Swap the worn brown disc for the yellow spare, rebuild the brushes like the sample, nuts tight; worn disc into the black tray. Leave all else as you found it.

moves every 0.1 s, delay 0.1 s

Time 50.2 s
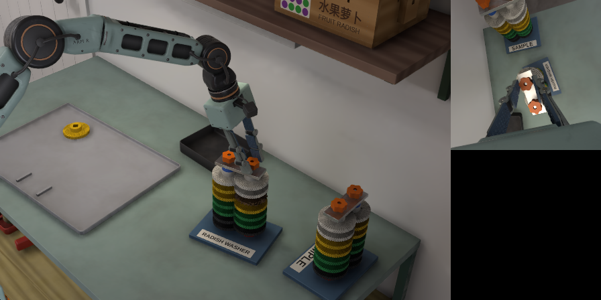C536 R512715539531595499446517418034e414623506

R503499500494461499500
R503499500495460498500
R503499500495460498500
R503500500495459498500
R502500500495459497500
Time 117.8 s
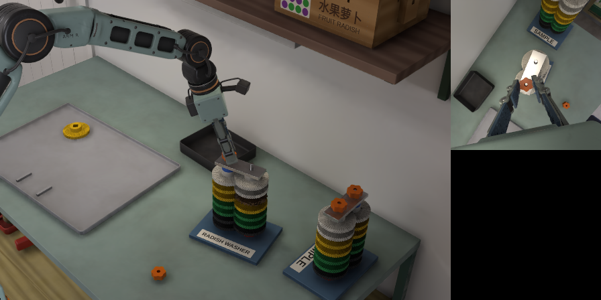C536 R500714547528596503512500401032e411617501

R500497501
R500497501
R500498500
hold
hold
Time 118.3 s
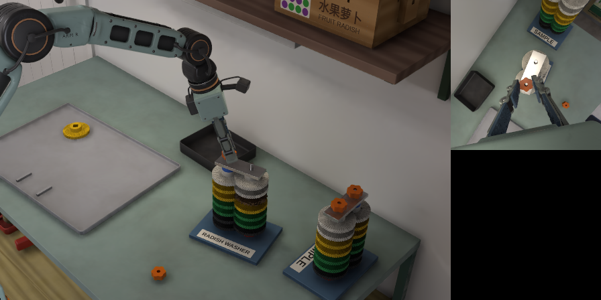C536 R500713547528596503512500401032e411616501

hold
R499492500
R497484500
R485478498500502501500
R471479496500505501500
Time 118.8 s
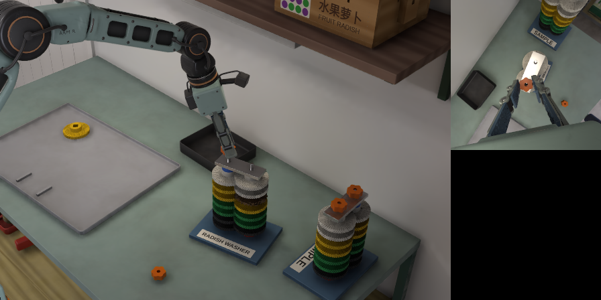C536 R499708547528596503512500401032e410615500

R456486493500506500500
R448495491499506500500
R446500491499507501500
R445501492500507501500
R445504492500506501500
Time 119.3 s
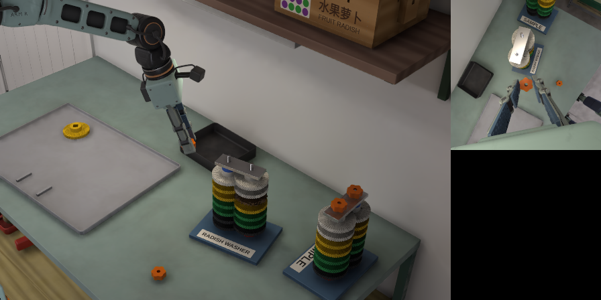C536 R474704543528596500500500400032e393603494

R448510491499506501500
R451521492499507501500
R457530493499507501500
R467541495500506501500
R477548497500506500500
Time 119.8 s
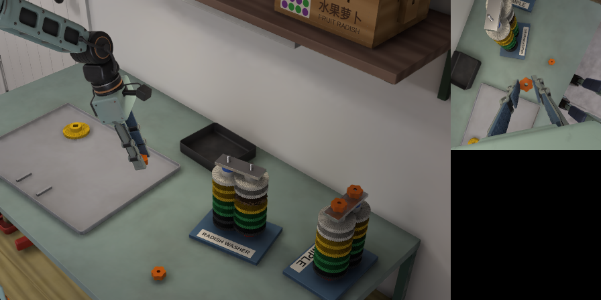C536 R448714539528596497489500401032e380597488

R488553498500506500500
R495554499500506501500
R499555499500506501500
R500555499500506500500
R500554500501506499500
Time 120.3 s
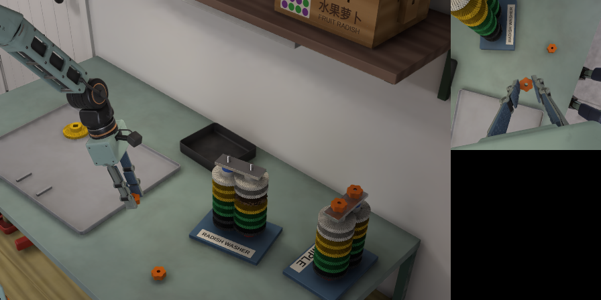C536 R443743538527596493477499403032e382607505

R500551500501505500500
R500541500501503500500
R500530500501502500500
R500518499
R500510499500500500500
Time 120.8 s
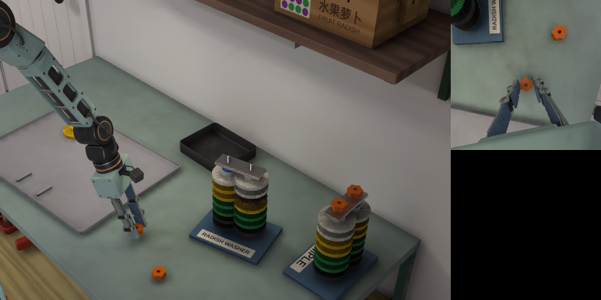C536 R443766538526596492470500405032e387622520

R500505500
hold
hold
R500500500
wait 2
R500500500500500500513
hold
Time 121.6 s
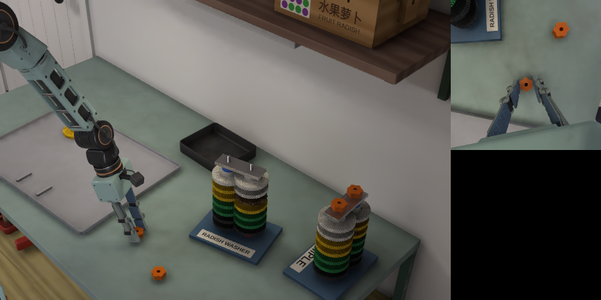C536 R443767538526596492470500405032e387624522

hold
hold
hold
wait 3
R500492500500501500500
R500482500500502501540
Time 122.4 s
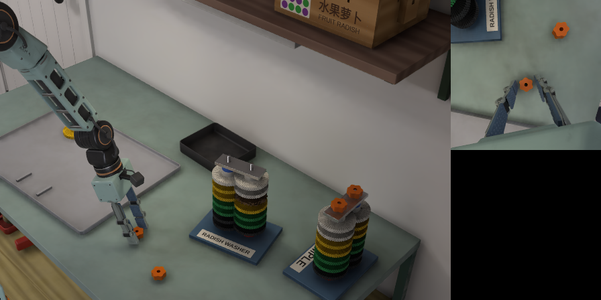C536 R443767538526596492470500405045e387624522

R500472500501508502540
R500467499502514504540
R499465500502517505540
R499464500502518505540
R499463501503518505540
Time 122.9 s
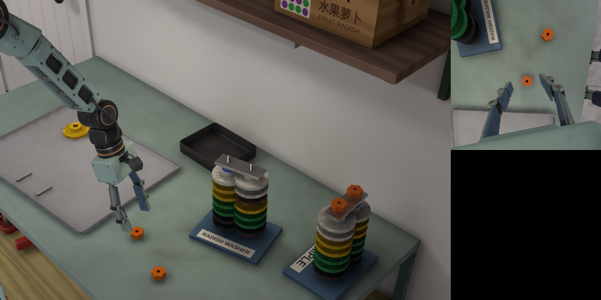C536 R443753538520597490454500411077e387615513

R500463500504518505540
R500463500504518505532
R501463501503518504500
R503464501503518504500
R506464501504518504500
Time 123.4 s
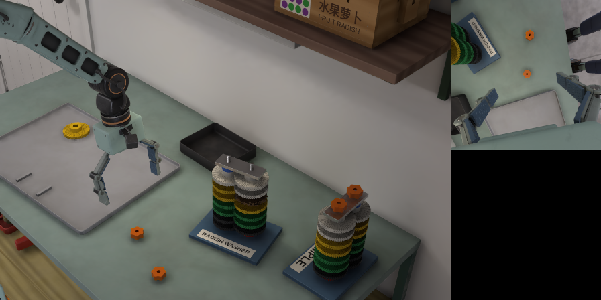C536 R443733538509599491427500432137e385606502

R511465501505517503500
R516467502505517503500
R521472502505518503500
R527477502505518502500
R531482502505518502500
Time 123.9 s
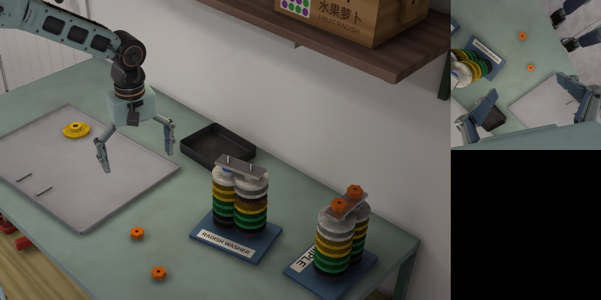C536 R450714539501600499408500460137e387602495

R535486503505518502500
R537491503506518501500
R537496503506517500500
R537498503506517500500
R538500503506518499500
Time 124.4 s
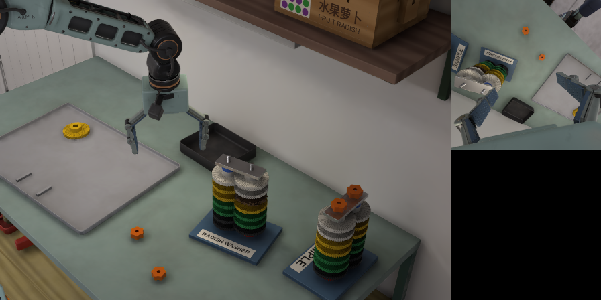C536 R468708540499600509400500493137e396606498

R538500503506518499500
R537500503506517498500
R537500503506517498500
R537500503505518498500
R537500503505518497500
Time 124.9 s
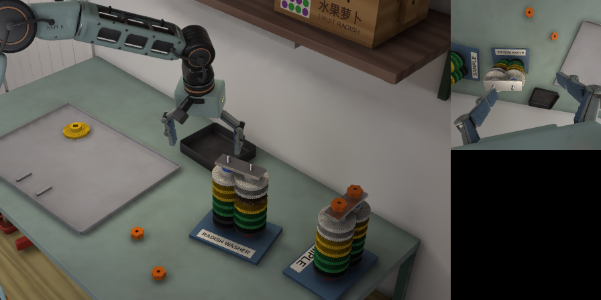C536 R488708542505598518404500526137e406613500

R536502502505517497500
R531505502504513497500
R524508502503508498500
R514509502
R506508500501501499500
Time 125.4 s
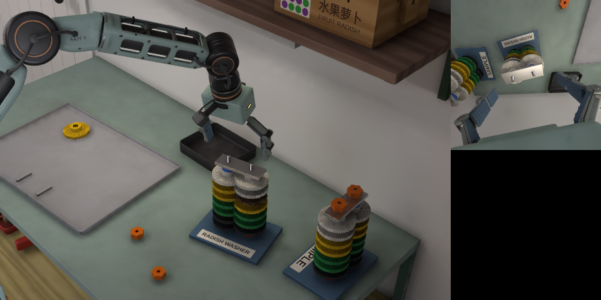C536 R506709543513596523414500551137e415621503

R501504500
R500502500
hold
R500501500
hold
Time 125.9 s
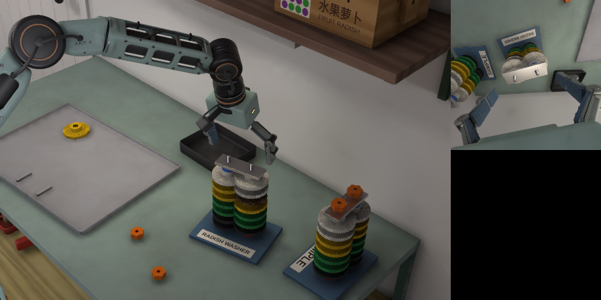C536 R507712543514596524414500552138e416622503

hold
hold
R499506500
R497512499
R498518500
R499519500
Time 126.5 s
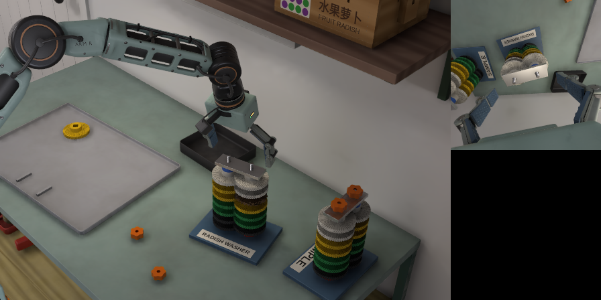C536 R507714543514596523414500552137e416622503

R500516500
R500510500
R500505500
R500503500
hold
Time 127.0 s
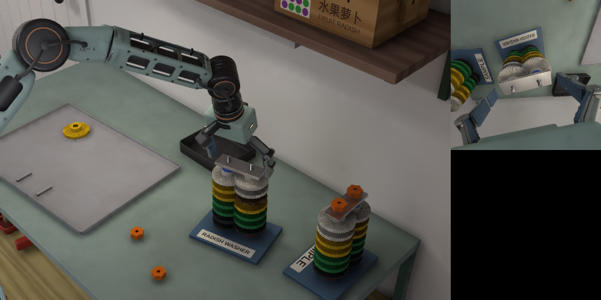C536 R507721543514596524414500552138e417624504

hold
R500500500500499500460
R500500500500499500460
R500500499500500500460
R500500499500500500460
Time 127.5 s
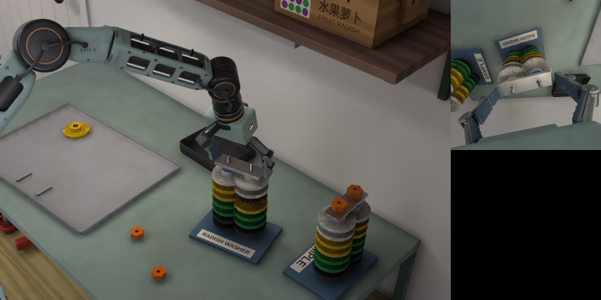C536 R507722544514596524414500551126e417625504

R500500500500500500460
R500500500500500500490
R500500500500500500490
R500500500500500500490
hold
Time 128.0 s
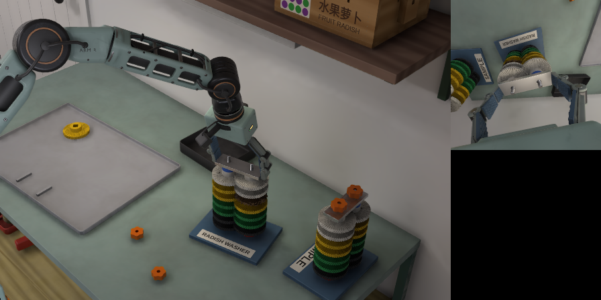C536 R506722543514596524414500551115e417624504

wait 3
R500494500
R500488500
R500480500
R499475498
R494473487500499500500
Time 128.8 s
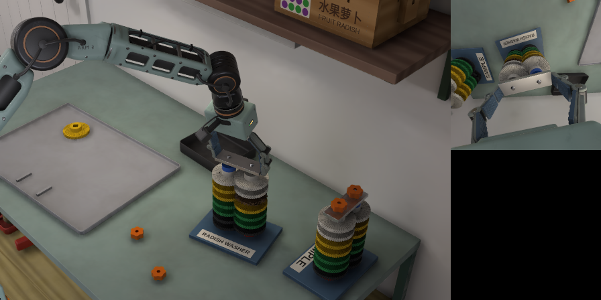C536 R507717543514596524414500551115e416623503

R488476473500498500500
R483485460500498500500
R481496453499498501500
R480505450499497501500
R479511451499497501500
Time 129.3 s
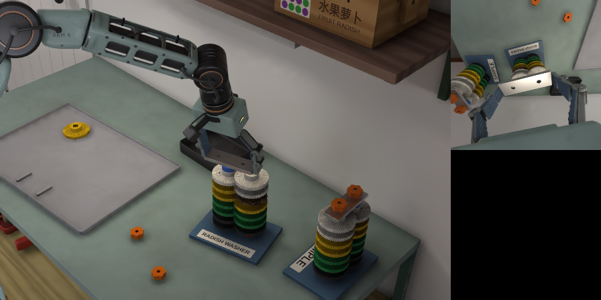C536 R500708528514596524412500548115e409611494

R480520455500497501500
R483530460
R488541470499498500500
R492548480499497500500
R495552489499497500500
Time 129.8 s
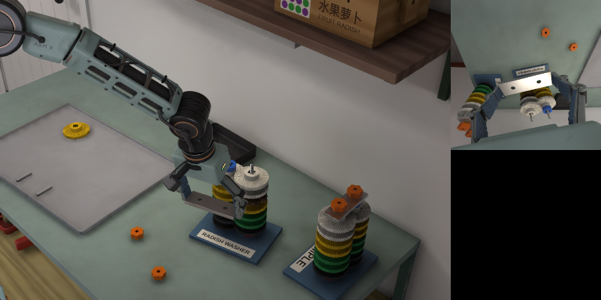C536 R490721506512596525410500544115e409606485

R498555494499497500500
R499554498500498500500
R500553499500498500500
R500553499500497500500
R500551499
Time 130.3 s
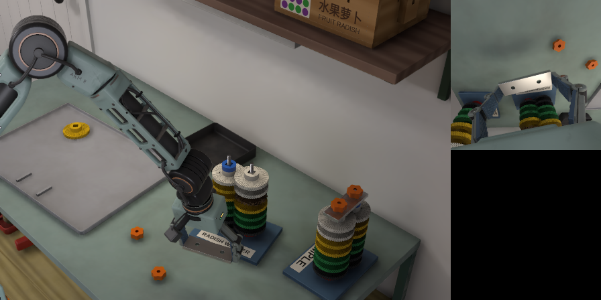C536 R489750503510596525408500539115e423617486

R500540500500499499500
R499530500500499499500
R500518500
R500510500
R500504499
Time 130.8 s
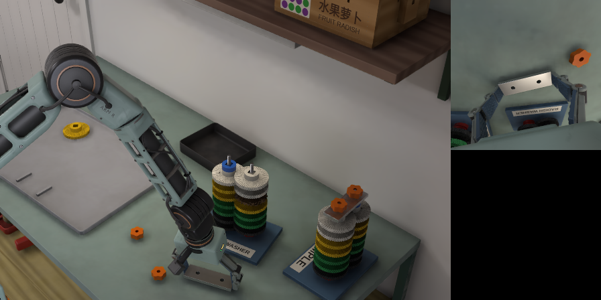C536 R489770503510596526407500536115e435629485

R499503500
R499503500
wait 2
R499502500
R499501500
hold
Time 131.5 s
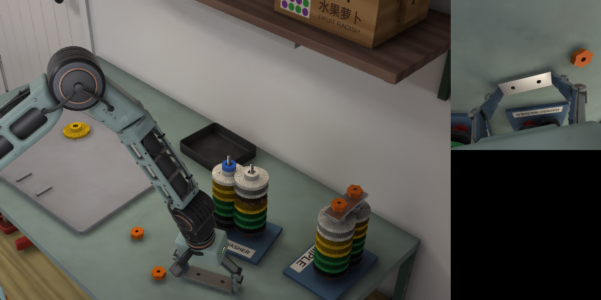C536 R489771503510596526407499536115e435630485

R499501500
hold
hold
R499501500499500500523
hold
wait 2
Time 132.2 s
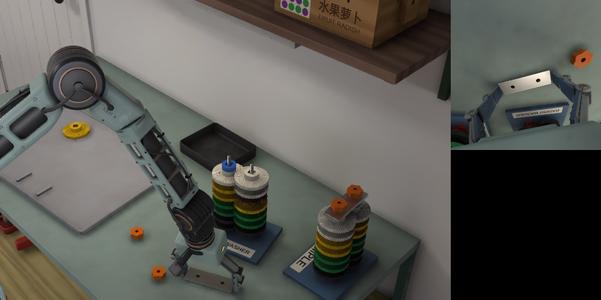C536 R489771503510596525407500536127e435630486

hold
hold
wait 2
R500492500
R500481500500500500460
R500466500501501500460
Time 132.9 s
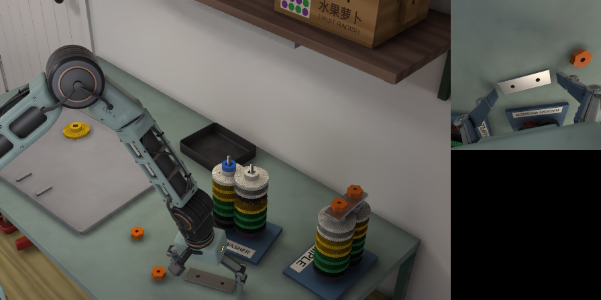C536 R489770503510596525407500536138e434629486

R501455501501502500460
R501449501500502500460
R500448501499502500460
R500447501500502500460
R500446501500502500461
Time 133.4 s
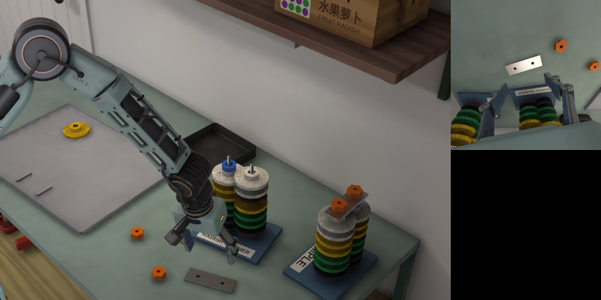C536 R489746503511596525408500539085e421615486

R501446502500502500500
R503447505500502501500
R507450510500502501500
R512453517500502500500
R517460527500502500500
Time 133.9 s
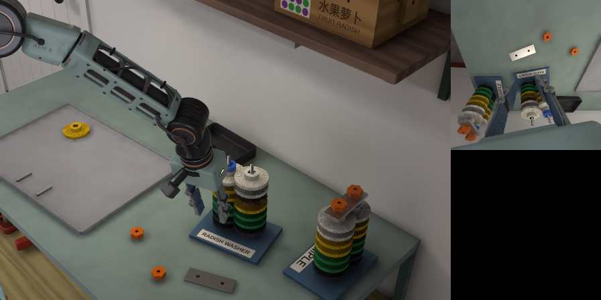C536 R490718505512596525410500543046e407605484

R522470535500502500500
R526480542500502500500
R528490544500502500500
R528497544501502500500
R527502542
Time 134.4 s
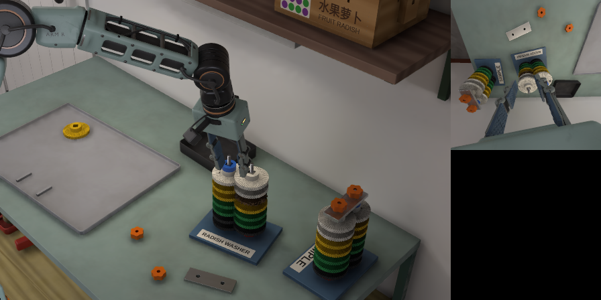C536 R502703523513596523412500547046e411610492

R521507533501501500500
R515510523
R509509512
R503506504
R500503501
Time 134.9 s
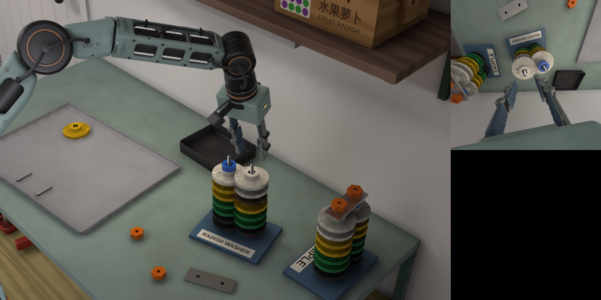C536 R512706538512596523413500548046e420623499

R500502501
hold
hold
hold
R500507499
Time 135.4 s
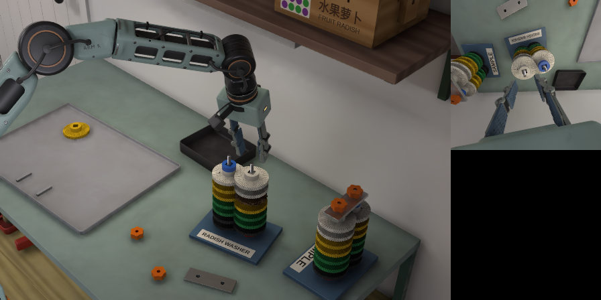C536 R512707539513596524413500548046e420623499

R500516499
R500523500
R500526500500500499500
R500521499
R500514500
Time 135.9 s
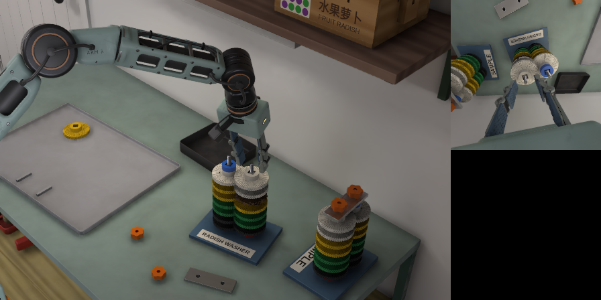C536 R513716539513596524412500548046e421625500

R500506500
R500504500
hold
hold
R500500500500501500460
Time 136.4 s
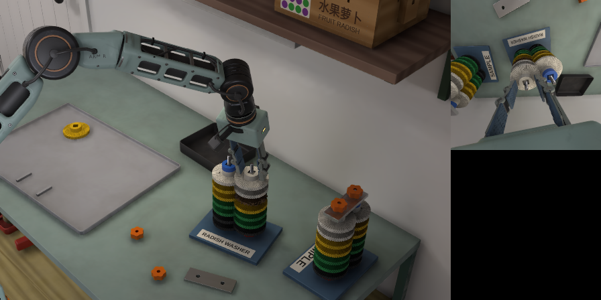C536 R513720539514596524412500548046e422626501

R500500500500501500460
R500500500500500500460
R500500500500500500465
hold
hold
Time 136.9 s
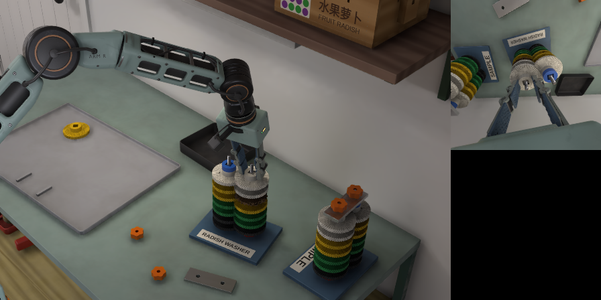C536 R513720539514596524413500549033e422626501

hold
hold
R500494500
R500488500
R500480500
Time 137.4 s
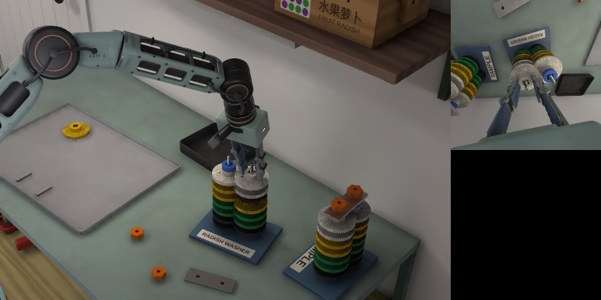C536 R513719539514596524413500549032e422626501

R500476500
R500473500
R497473500500499500500
R486474497500496500500
R473478493500492500500
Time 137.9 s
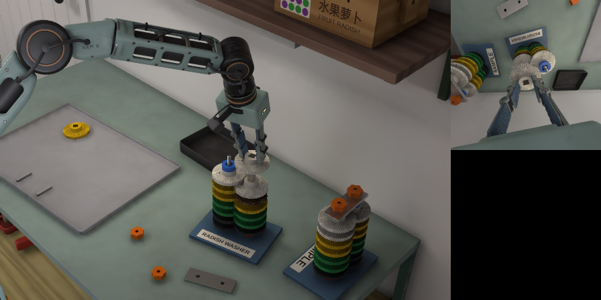C536 R512707539514596524413500549032e419622499

R461486490500490500500
R452495489499490501500
R450501488499490501500
R449503487499490501500
R450508487499490501500
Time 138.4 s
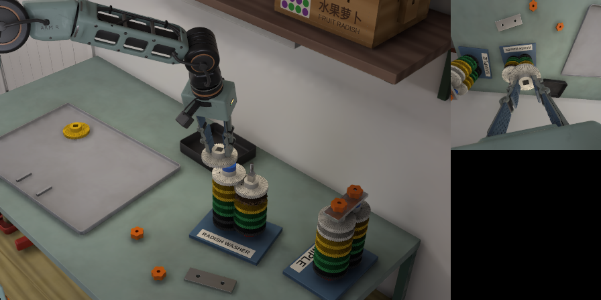C536 R491701534510596526406501533032e404607492

R452516488499489501500
R458527490499489501500
R467535492500490501500
R477544494500490501500e506505507
R486549496500490501500
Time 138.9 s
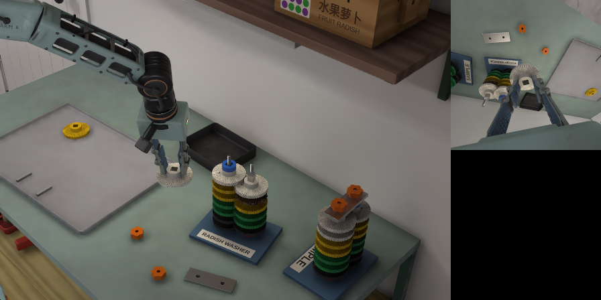C536 R467712528505596527401501514032e394599483

R493552498499490501500
R497553498499490500500
R500551499500490499500
R500551499500490500500
R500552499500490500500
